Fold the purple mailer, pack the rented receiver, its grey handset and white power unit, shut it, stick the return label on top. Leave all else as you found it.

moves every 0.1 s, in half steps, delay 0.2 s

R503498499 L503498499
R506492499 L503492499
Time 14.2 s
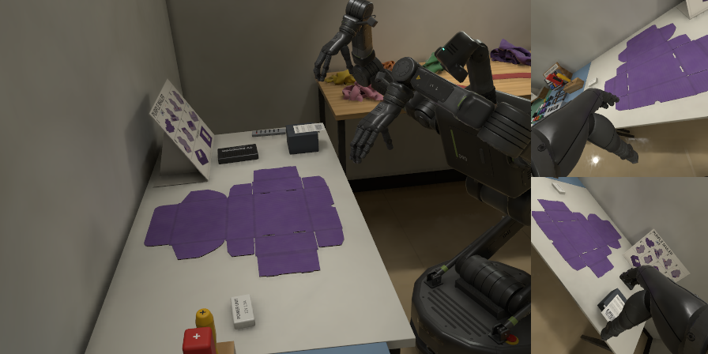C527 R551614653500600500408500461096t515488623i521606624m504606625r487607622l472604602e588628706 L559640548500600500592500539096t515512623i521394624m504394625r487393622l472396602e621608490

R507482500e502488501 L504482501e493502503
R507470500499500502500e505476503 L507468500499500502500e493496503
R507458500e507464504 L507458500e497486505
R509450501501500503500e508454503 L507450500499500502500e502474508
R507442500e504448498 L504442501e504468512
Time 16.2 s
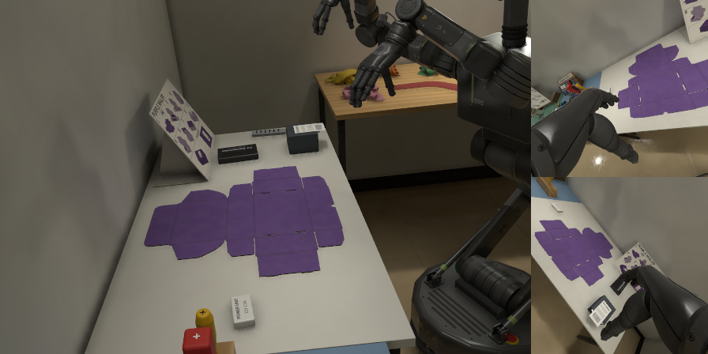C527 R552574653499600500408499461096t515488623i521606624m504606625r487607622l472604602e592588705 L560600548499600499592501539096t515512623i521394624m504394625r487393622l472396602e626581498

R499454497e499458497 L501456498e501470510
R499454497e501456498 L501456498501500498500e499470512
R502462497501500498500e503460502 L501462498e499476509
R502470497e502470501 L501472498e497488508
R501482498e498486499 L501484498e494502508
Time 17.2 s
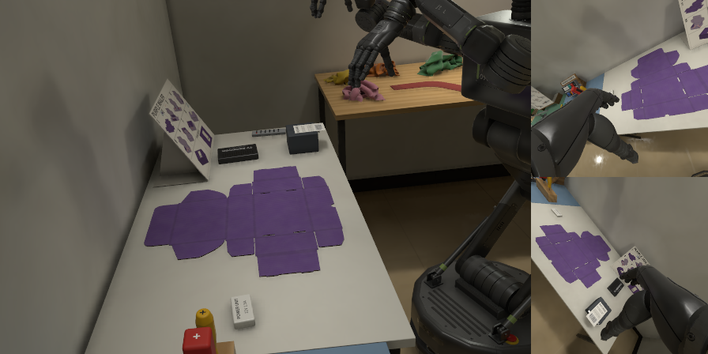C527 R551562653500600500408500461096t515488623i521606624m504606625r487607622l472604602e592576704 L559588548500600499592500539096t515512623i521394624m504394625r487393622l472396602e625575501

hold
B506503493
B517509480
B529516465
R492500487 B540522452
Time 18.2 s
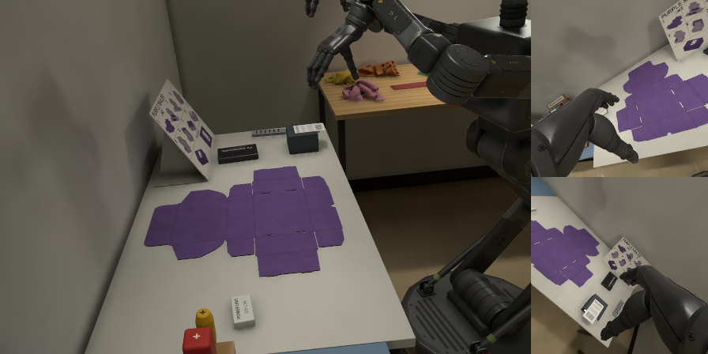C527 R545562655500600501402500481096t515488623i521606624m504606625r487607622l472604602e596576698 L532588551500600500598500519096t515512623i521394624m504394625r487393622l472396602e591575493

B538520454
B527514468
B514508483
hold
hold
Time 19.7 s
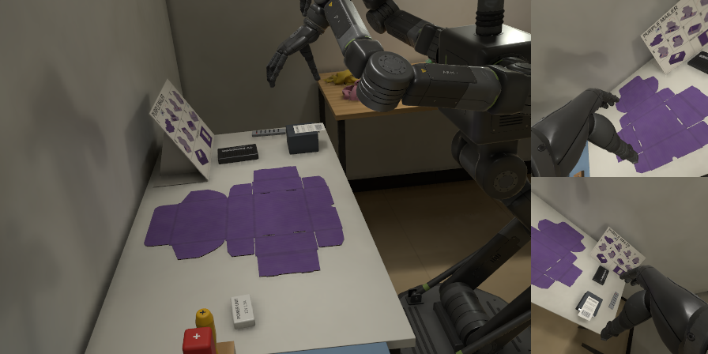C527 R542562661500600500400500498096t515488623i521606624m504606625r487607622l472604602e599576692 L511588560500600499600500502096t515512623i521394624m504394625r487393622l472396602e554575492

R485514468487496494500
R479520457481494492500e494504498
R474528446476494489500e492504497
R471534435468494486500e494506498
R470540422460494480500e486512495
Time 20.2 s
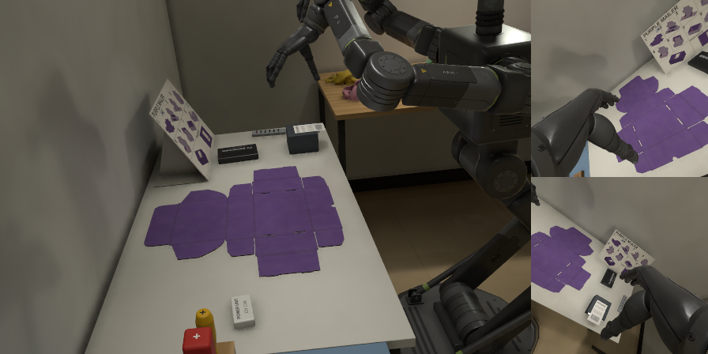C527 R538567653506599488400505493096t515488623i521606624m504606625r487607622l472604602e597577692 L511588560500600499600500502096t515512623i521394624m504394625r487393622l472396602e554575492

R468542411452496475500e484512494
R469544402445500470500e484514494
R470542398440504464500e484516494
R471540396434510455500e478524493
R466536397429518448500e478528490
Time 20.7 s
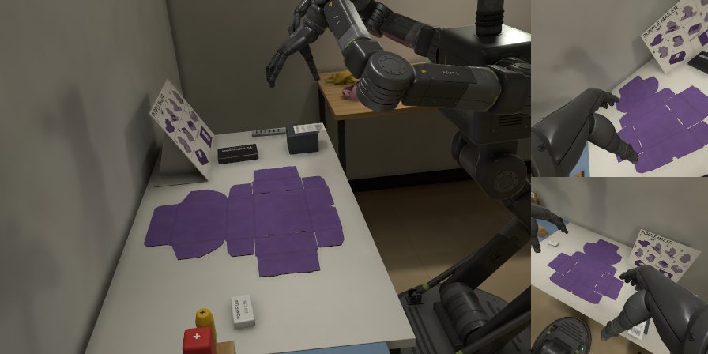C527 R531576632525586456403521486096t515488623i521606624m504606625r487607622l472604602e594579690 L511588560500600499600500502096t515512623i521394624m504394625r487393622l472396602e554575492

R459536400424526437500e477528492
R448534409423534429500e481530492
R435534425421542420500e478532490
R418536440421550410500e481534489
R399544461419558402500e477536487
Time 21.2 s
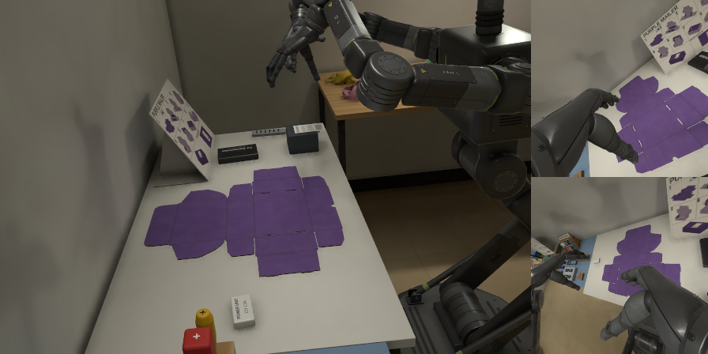C527 R519584606539518409423560479096t515488623i521606624m504606625r487607622l472604602e587587687 L511588560500600499600500502096t515512623i521394624m504394625r487393622l472396602e554575492

R382552481421564399500e480536487
R372566503422570394500e478538485
R369568523423572395500e481536485
R374570536422574397500e480532484
R385560545421572403500
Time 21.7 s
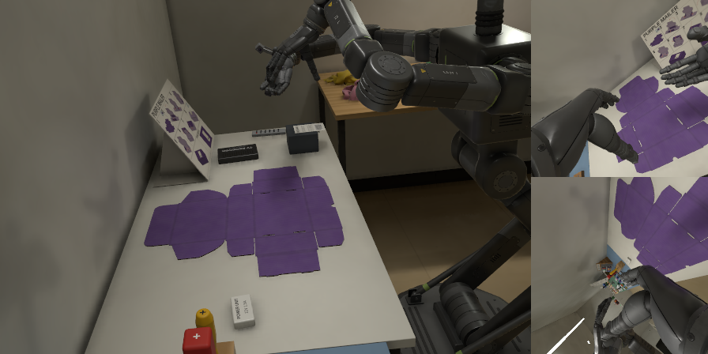C527 R488594603470448420473585455096t515488623i521606624m504606625r487607622l472604602e582595684 L511588560500600499600500502096t515512623i521394624m504394625r487393622l472396602e554575492

R402550549421570410500
R419540549420566415500
R435532543418562421500
R451530537416558424500
R467534528417556427500
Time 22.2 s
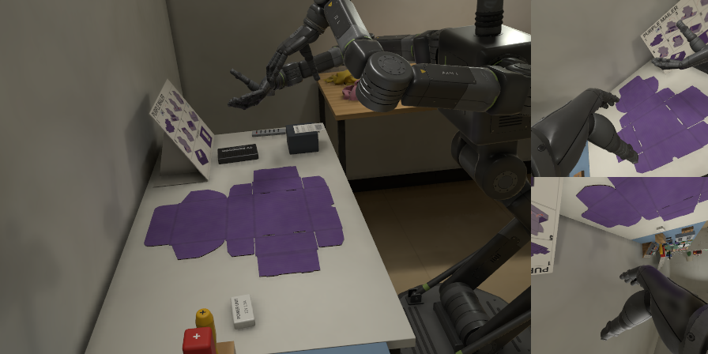C527 R463607616409462483491557418096t515488623i521606624m504606625r487607622l472604602e578601681 L511588560500600499600500502096t515512623i521394624m504394625r487393622l472396602e554575492

R481542521418554425500
R491554513419554426500
R500566507422556426500e470508465
R507578500425558425500e466506460
R513580495428558428500e466504458
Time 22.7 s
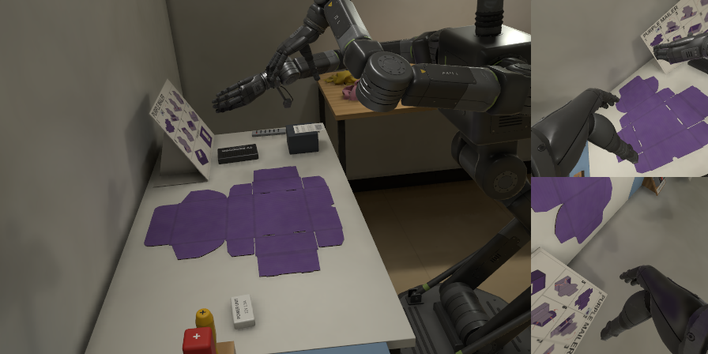C527 R457621624410530532467504406096t515488623i521606624m504606625r487607622l472604602e573605674 L511588560500600499600500502096t515512623i521394624m504394625r487393622l472396602e554575492

R519580486436558430500e466508453
R522574481443556435500e468508452
R523566480453554442500e469504453
R526556479460550449500e473500458
R526546479465546455500e475500462
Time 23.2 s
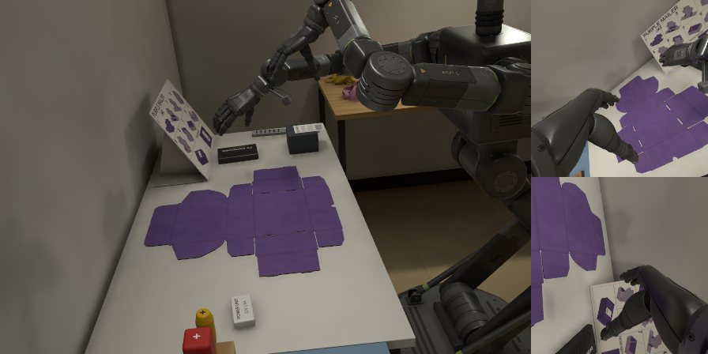C527 R462643622464589529424491436096t515488623i521606624m504606625r487607622l472604602e565607664 L511588560500600499600500502096t515512623i521394624m504394625r487393622l472396602e554575492

R525536478471542461500e479500464
R522530478477536465500e482500466
R520520482485528473500
R516514484487522479500
R512506489492516487500
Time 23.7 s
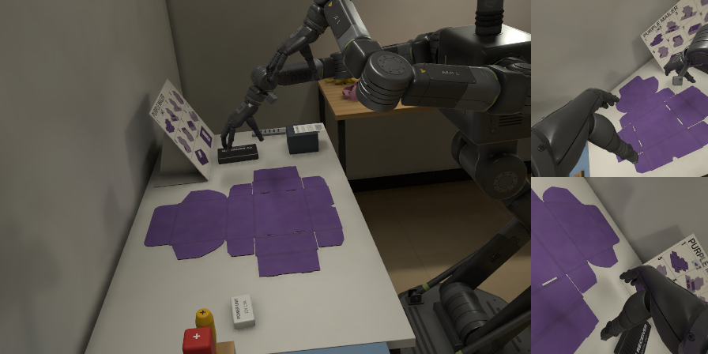C527 R469655617506599510406509467096t515488623i521606624m504606625r487607622l472604602e560607655 L511588560500600499600500502096t515512623i521394624m504394625r487393622l472396602e554575492

R507502493496508492500
hold
hold
R503496499500500500500
hold
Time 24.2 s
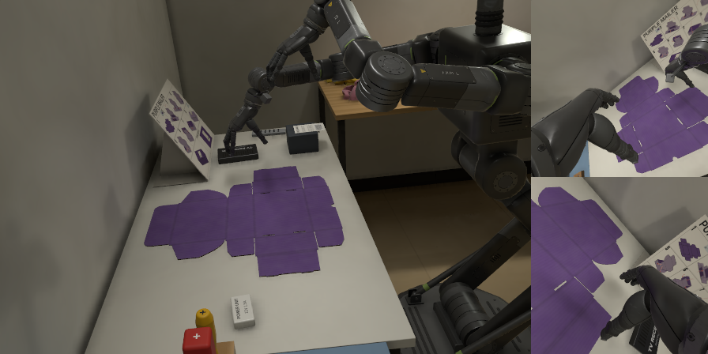C527 R471656615515599504404516476096t515488623i521606624m504606625r487607622l472604602e558607652 L511588560500600499600500502096t515512623i521394624m504394625r487393622l472396602e554575492

R503504499t500503501i500497501m500497500r500497500l500498501 L498506492t500497501i500503501m500503500r500503500l500502501
R503532499t500508501i500492501m500491500r500491500l500494503 L487534472501502498500t500492501i500508501m500509500r500509500l500506503e505508467
R503562499t500512501i500489501m500488500r500488500l500492504 L474564449501504496500t500488501i500511501m500512500r500512500l500508504e509526443
R504580498t500511500i500488500m500488500r500488500 L467582434501506496500t500489500i500512500m500512500r500512500e510542435
R505572496t500511500i500489500m500488500r500488500l500496502 L465586433501506496500t500489500i500511500m500512500r500512500l500504502e510552442
R506548499t500512500i500489500m500488500r500488500l501493503 L467586434501506496500t500488500i500511500m500512500r500512500l501507503
Rt500512500i500489500m500488500r500489500l501488503 L467584434501506496500t500488500i500511500m500512500r500512500l501512503
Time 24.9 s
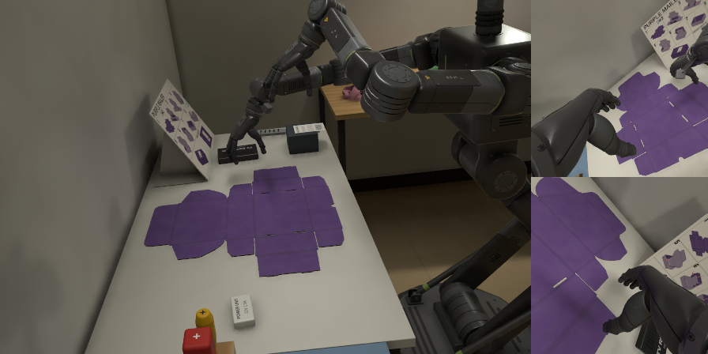C527 R471668615516599504404516475077t515501624i521592625m504593625r488593622l472596606e559613651 L506600551502600499600498499077t515499624i521408625m504407625r488407622l472404606e556582480

Rt500507500i500498500m500499500r500495500 L469582435499506497500t500493500i500502500m500501500r500505500
Rt501519498i500491499m500496499r500496500l500491500 L466584436499506497500t501481498i500509499m500504499r500504500l500509500
R503498499500502500500t500502500i500498500m500498500l500498500 L466584436501504496500t500498500i500502500m500502500l500502500
Rt500509499i500493499m500494499l500498500 L466584436501504496500t500491499i500507499m500506499l500502500
Rt499493501i500501501m500498501 L466584436501506496500t499507500i500499500m500502500
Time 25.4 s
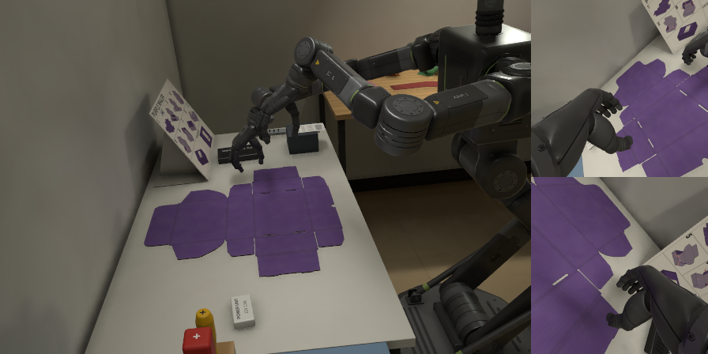C527 R472673615515599504404516476053t515515624i521582625m504583625r488582622l473583609e559614651 L498620537506600499600494494052t515485624i521418625m504417625r488419622l473417609e560593471

R503496499i500501500l500499500 L466584436499506497500t500505500
L466584436499506497500m500499501
L468582437499506497500
L469584435501504496500
L466584436501504496500
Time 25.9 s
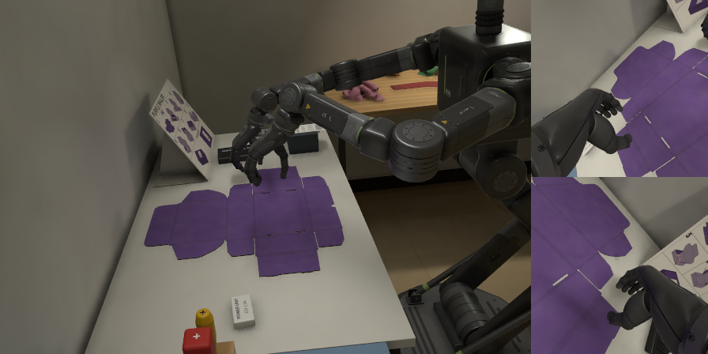C527 R472673615515599504404516476049t515515625i521579625m504579626r488580622l473582609e559614651 L488643520510599498599490489049t515485624i521421625m504421625r488420622l473418609e565605463

L466584436499506497500
L466582439499506497500
L468584437499506497500
L470576444499504497500
L482548462
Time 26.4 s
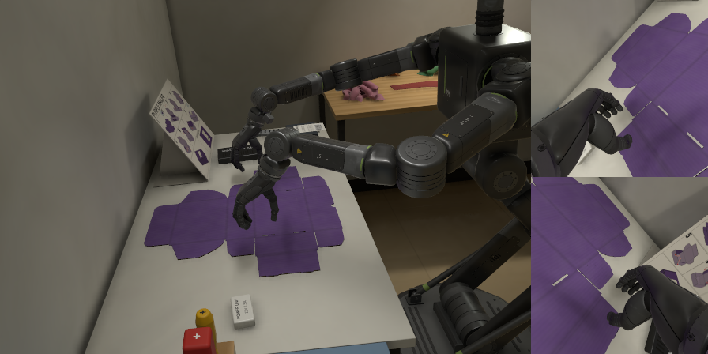C527 R472672615515599504404516476050t515514625i521579625m504579626r488580622l473582609e559614651 L480664504514599498598485485049t515486624i521421625m504420626r488420622l473418609e566613464

L495518487
hold
hold
hold
hold
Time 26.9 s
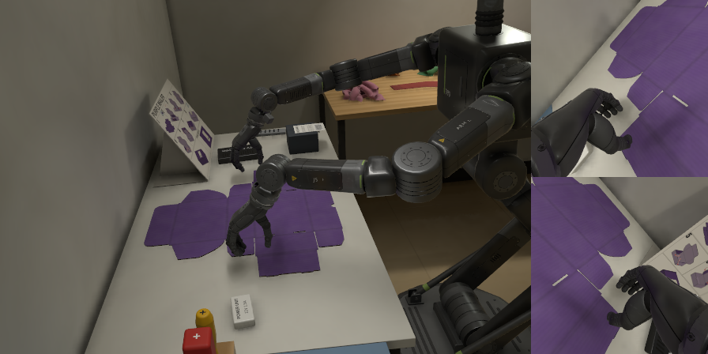C527 R472672615515599504404516476050t515514625i521579625m504579626r488580622l473582609e559614651 L476673498515599498597484483050t515486624i521421625m504421626r488420622l473418609e566615466

L502496501
R503496499 L502494501
hold
hold
hold
R504524501 L504524501
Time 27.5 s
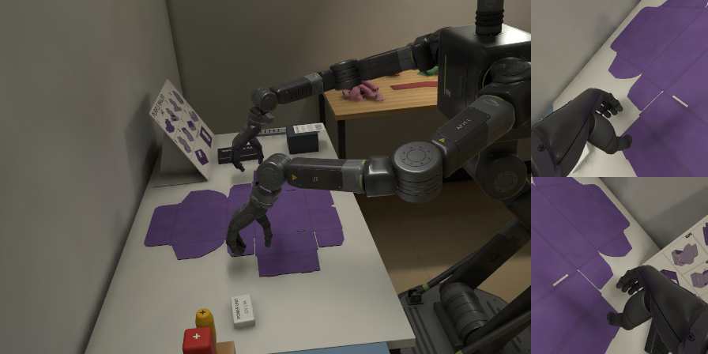C527 R472672615515599504404516476050t515514625i521579625m504579626r488580622l473582609e559614651 L476672498515599497597485483050t515486624i521421625m504421626r488420622l473418609e566615466

R506546502 L506546502
R506550502 L506550502
R502528501 L502528501
R503514499 L502514501
R503510499 L502510501
L503506499
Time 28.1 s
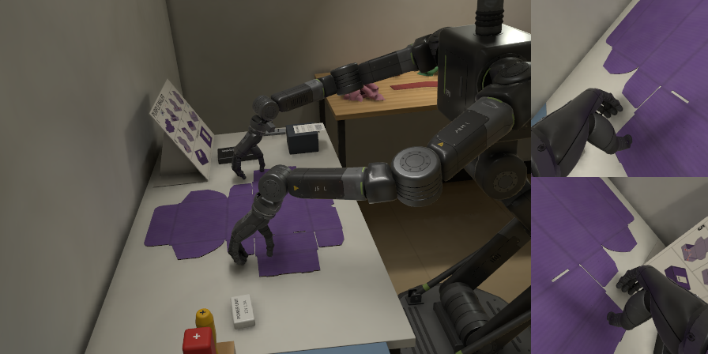C527 R472680615516599504404516476050t515514625i521579625m504579626r488580622l473582609e560618649 L477680498515599497597484483050t515486624i521421625m504421626r488420622l473418609e566619468

hold
hold
hold
R503502499 L502500501
R503506499 L502504501
hold
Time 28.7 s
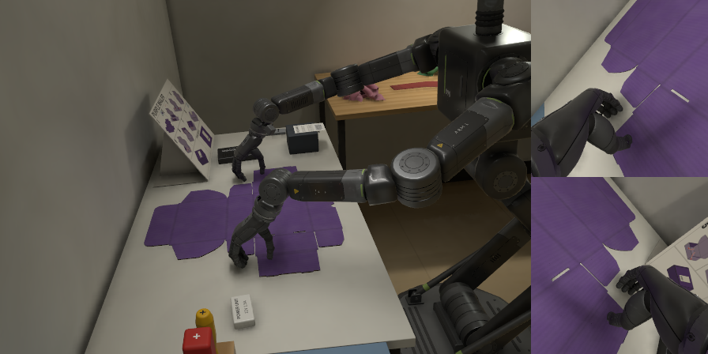C527 R472682615515599504404516476049t515514625i521579625m504579626r488580622l473582609e560619649 L477682498515599497597485483050t515486624i521421625m504421626r488420622l473418609e566619468

Rm500501500
hold
hold
R536504500i500501501m500502500 L534504503501502498500i500499501e516500470
R569506501e533506566 L565506508
R592506504 L588506506
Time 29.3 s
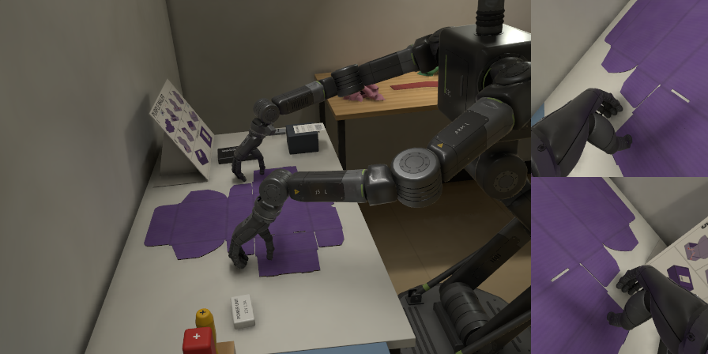C527 R472682615515599503404515476049t515514625i521579625m504579625r488580622l473582609e560619648 L477682498515599498597485483049t515486624i521421625m504421625r488420622l473418609e566620469

R596508504 L593508505
R593508505m500499500 L593508505
R592508504i501497500 L594508503i500504500
R592508504i501496500 L594508503
R593508505i501496499 L593508502i501505500
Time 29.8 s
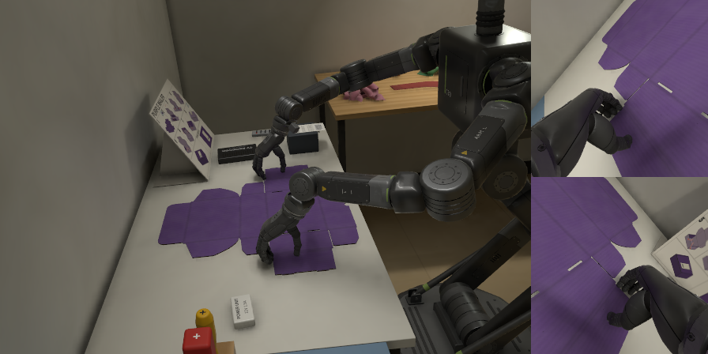C527 R492682615513599503404514476052t515514625i521582626m504580625r488580622l473582609e570620665 L496682500514599498598486483052t515486624i521418626m504420626r488420622l473418609e577620454

R593508505i500496499e544494546 L592508504i501505499
R593508505i500496499 L594508503i501505499
R593506505i500497500 L594508503498500496500e545490465
R593506505 L593506502e544486467
R592506504 L592506504
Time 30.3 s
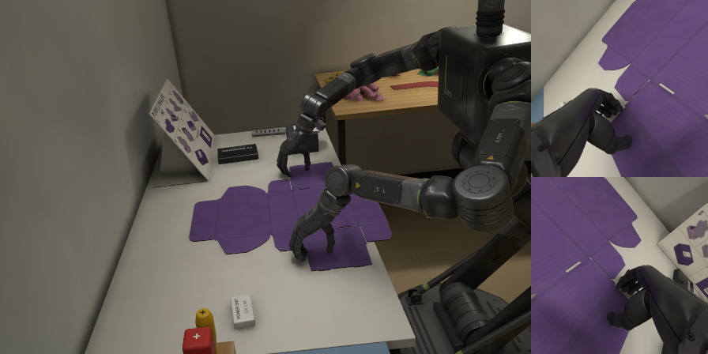C527 R512682616514599503404514476049t515514625i521578625m504579625r488580622l473582609e581619677 L517682500514599498598486483050t515486624i521422625m504420625r488420622l473418609e589620443

R587506503i500499500 L587506503
R561506503 L559506501
R528500502i500500501 L529502500i499500500
R499480502 L498480499
R483454503 L485454497i499499501
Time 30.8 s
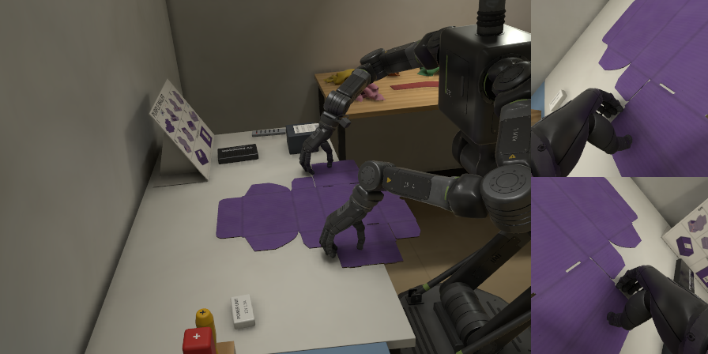C527 R530682617514599503404514476049t515514625i521578625m504579625r488580622l473582609e591618685 L534682501514599497598486483049t515486624i522423625m504420625r488420622l473418609e599617436

R477426499i500501500 L476426500i500499501
R477412494 L478412504i500498501
R478406490 L478406507i500499500
R480412491e474468492 L480412508
R487442494 L487440505
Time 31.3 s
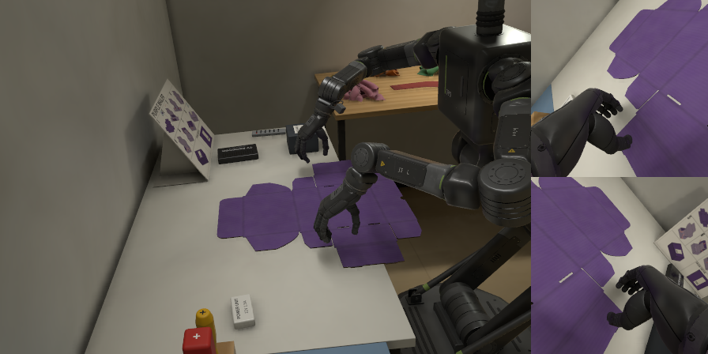C527 R526668616515599504404516476050t515514625i521579626m504579625r488580622l473582609e589614685 L530668501515599497597485483050t515486624i521421626m504420626r488420622l473418609e597614436

R496476499
R502496501
hold
hold
hold
hold
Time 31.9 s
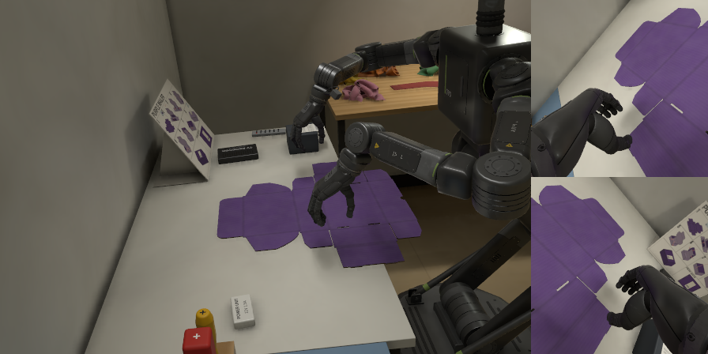C527 R524659615515599504404516476050t515514625i521579626m504579625r488580622l473582609e586610684 L528659502515599497597484483050t515486624i521421626m504421626r488420622l473418609e594610437

L500500500
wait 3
B496500500
B484500501
B469499503
B455499504
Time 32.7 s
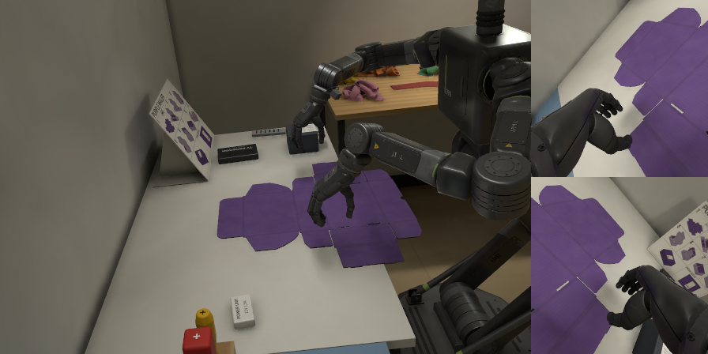C527 R524659615516599504404516476050t515514625i521579626m504579625r488580622l473582609e586610684 L528659502515599497597484483050t515486624i521421626m504421626r488420622l473418609e594611437

B449499505
B449499504
B457499504
B471499503
B487499501
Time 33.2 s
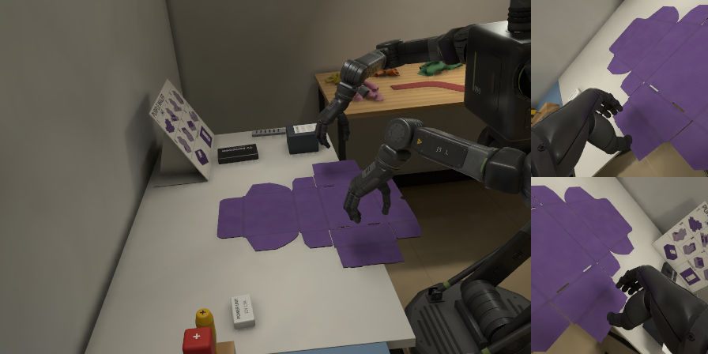C527 R549658615515599504404515475050t515514625i521579626m504579625r488580622l473582609e610610685 L555658501515599498598485484050t515486624i521421626m504421626r488420622l473418609e623610438

hold
hold
hold
hold
hold
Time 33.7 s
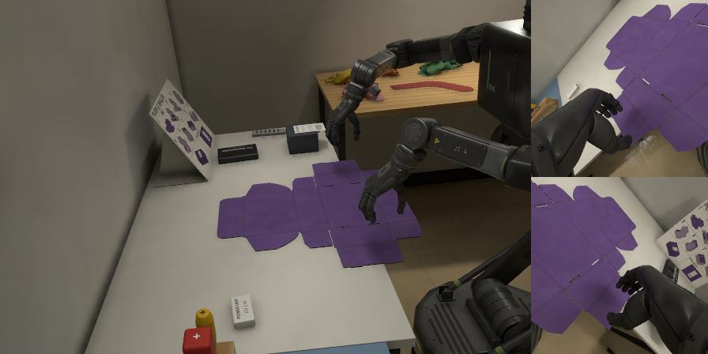C527 R552659615516599504405516475050t515514625i521579626m504579625r488580622l473582609e613610685 L558660502516599498598484485050t515486624i521421626m504421626r488420622l473418609e626611438

hold
hold
hold
hold
hold
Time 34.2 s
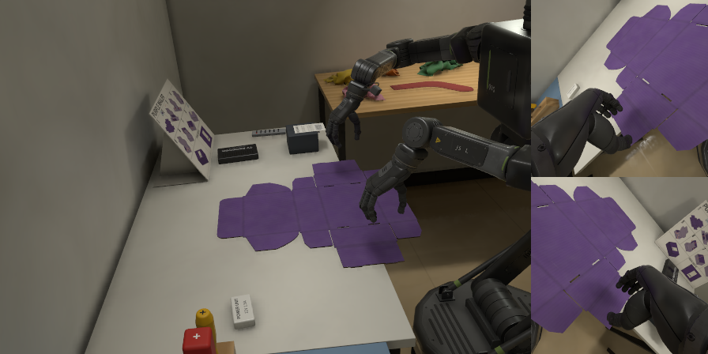C527 R553659615515599504405516475050t515514625i521579626m504579625r488580622l473582609e613610685 L559659502515599498598485485050t515486624i521421626m504421626r488420622l473418609e626611438

R482502498494488508500 L496514541502510504500
R465508495488474514500 L490530583503520507500
R453514495483466518500 L486540611503526509500
R450514495483466518500 L483540611502526511500
R450512495482466519500 L487540609505526511500
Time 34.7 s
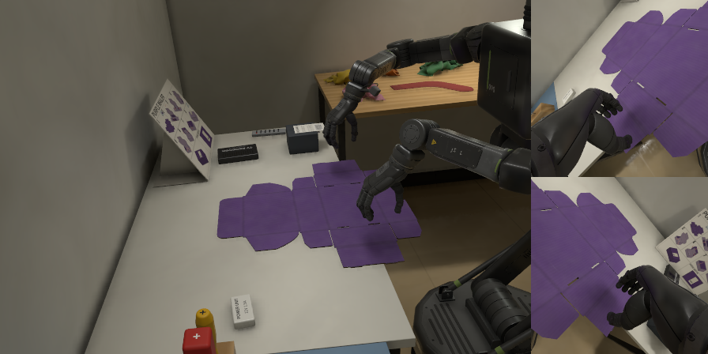C527 R548660614510600501407509464050t515514625i521579626m504579625r488580622l473582609e615611685 L557663511513599498596487476050t515486624i521421626m504421626r488420622l473418609e619616444

R452512492482466519500 L488540608505526511500e454538558
R452512492482464519500 L486540606505526511500e456536562
R452514492484464520500 L485540608504526512500e458536566
R450512493484466520500 L488540600505524511500e465536566
R450512493484466520500 L490538590503522509500
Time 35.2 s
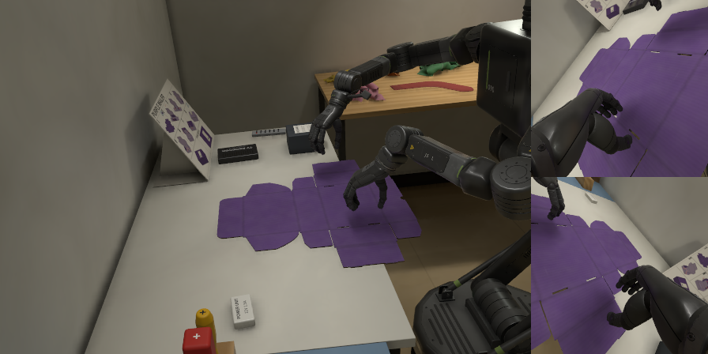C527 R535664612497599487422489438050t515514625i521579626m504579625r488580622l473582609e614614684 L553673538504600499589496455050t515486624i521421626m504421626r488420622l473418609e608626459

R451512494484466520500 L494536556503514507500
R451514494484466520500 L499534526
R452514492485466519500 L501532503
R452516489485466519500 L503526499502500504500
R456522490483470518500 L505524496499500512500
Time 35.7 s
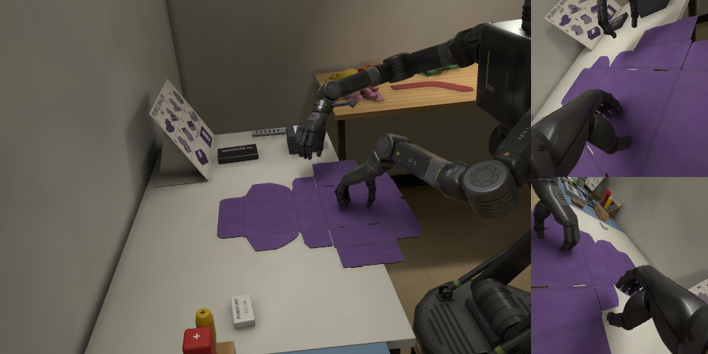C527 R522667610487595471446468422050t515514625i521579626m504579625r488580622l473582609e608624675 L550683554499600501583502444050t515486624i521421626m504421625r488420622l473418609e605631468

R465534488484474516500 L508524496499500519500t500498501
R476546486485480512500 L508526496497500522500t500497501i501498500
R487554484487488508500 L508526496498500521500t500496501m500497501
R493540488492494504500 L505526496498500513500i501497500
R496518495 Lt500495500
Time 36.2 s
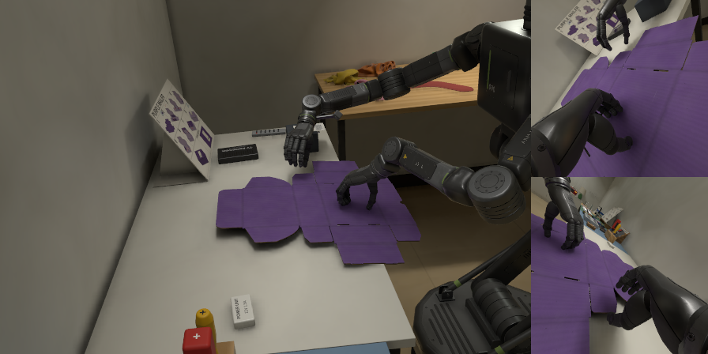C527 R514675607484588455469452418050t515514625i521579626m504579625r488580622l473582609e600632658 L551682554485599501582513444050t515488624i520423625m504423625r488420622l473418609e608635467

R497502501 Li501497500m500496501
Lt500495500
L499526494m501496501
Lt500494501i500498501
Lm501496502
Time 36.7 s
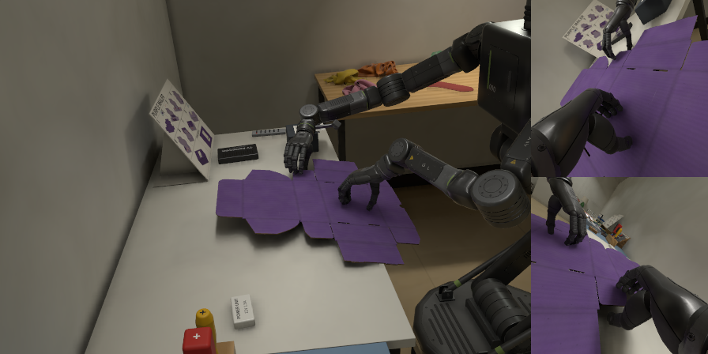C527 R513678606483586453471450419050t515514625i521579626m504579625r488580622l473582609e599633656 L551682554481598501581516444051t515487624i521421625m503422624r488420622l473418609e609636467

Lt500494500m501496502
Lt501494500
R493502500
Lt501494499
R493502500
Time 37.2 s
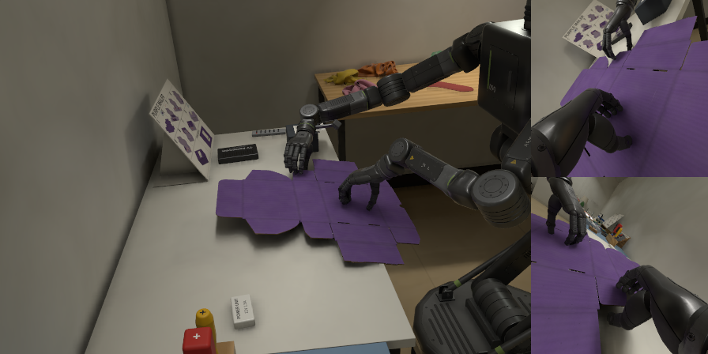C527 R514678606483587453471450419050t515514625i521579626m504579625r488580622l473582609e599633656 L551682554481598501581516444051t515487625i521420626m504421625r488420622l473418609e609636467

hold
hold
Lt501493500
R496500495
R495502479 Li500499500
R494496462 Lm500496502
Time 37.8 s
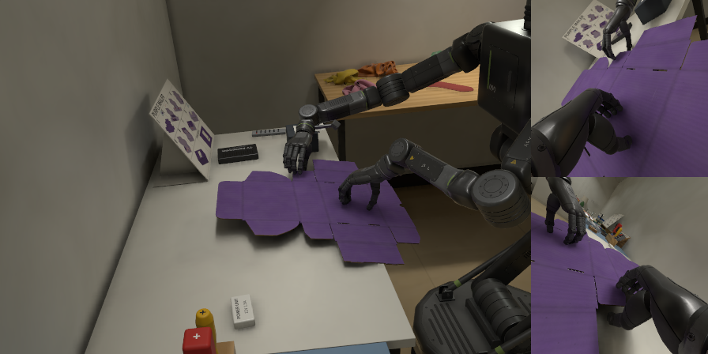C527 R513679606483587453471450419050t515514625i521579626m504579625r488580622l473582609e599633655 L551682554481598501581516444051t515487624i521420626m504421625r488420622l473418609e609636467

R495472451503500499500 Lt502492500
R496450445504500498500e495480511 L496526495499498497500
R497444433507500497500t501502500 L496526495501498488500
R500456421508500496500t502505500 L495526497500500478500
R500474413509500497500t502504500 L493526496501500474500i500501500
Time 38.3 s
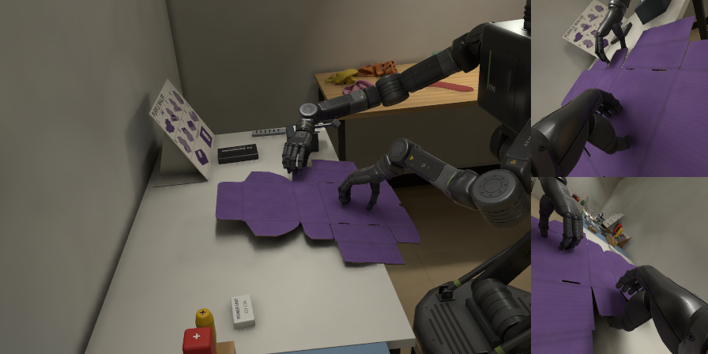C527 R512674598483587454470451418054t513511624i521579626m504579625r488580622l473582609e598632655 L551682554481598500581516444051t515486624i521420626m504420625r488420622l473418609e609636467

R499494412509500497500t502503500 L495526497502500472500m501497501
R499514415511500495500t502504500 L496526495502498472500
R499536422509500497500e478500454 L498526496501500474500e484488509
R499556437508500498500t502503500e486510452 Li500501500
R501560452t502503499e494518455 Lt500501500
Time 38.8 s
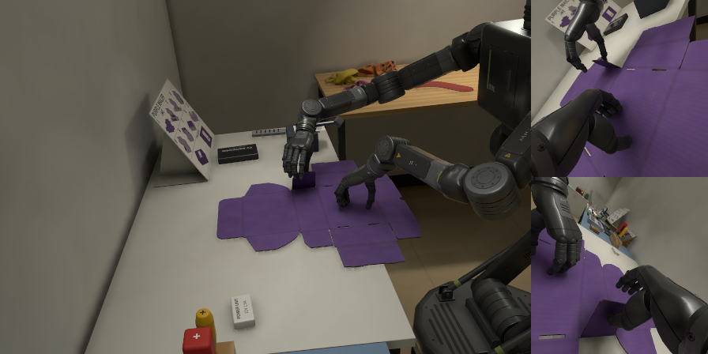C527 R513669578486591461469459414051t515513625i521579626m504579625r488580622l473582609e593629649 L550683554500600501583501444051t515486624i521420626m504420625r488420622l473418609e604631469

R502542475 Lt499505500
R502508497497502501500t501501500 Lt499506500m501494503
R501480520494504501500t501499501 Li500498500m501494503
R499456538491506503500 Lm501493503
R497442558492506504500t500497500
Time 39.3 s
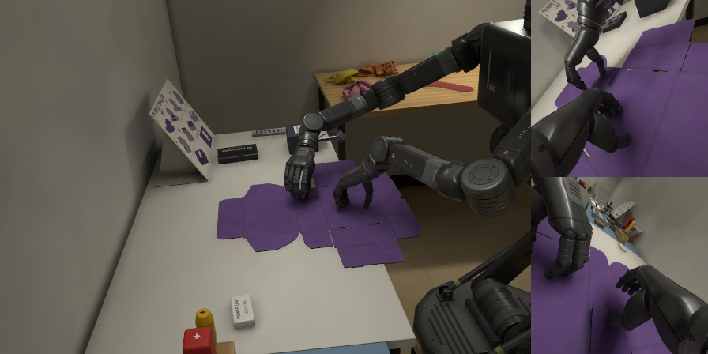C527 R513678569487593465469462413046t515518623i521579626m504579625r488580622l473582609e591631642 L549683554503600503583499444046t516483624i521422625m504422624r488420622l473418609e603630469

R504452570494504501500 Li499497500
R510472579t499498500 Li499497501m500492504
R512490571 Lm500491504
R509500544 Li499497501
hold
